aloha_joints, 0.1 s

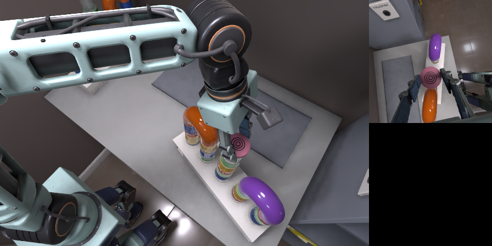R joints -31 13 -66 93 -2 71 53, 414 -267 369, 1 -29 -96, -100 -6 0, 56. Torso joints 391. Base. Camera 223 -290 827, 32 29 -90, 60 -80 -5
[-0.538, 0.218, -1.157, 1.628, -0.042, 1.245, 0.929, 0.41, 0.391, 0.000, 0.000, 0.000]

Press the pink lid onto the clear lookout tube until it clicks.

[-0.540, 0.217, -1.156, 1.645, -0.043, 1.228, 0.934, 0.29, 0.391, 0.000, 0.000, 0.000]
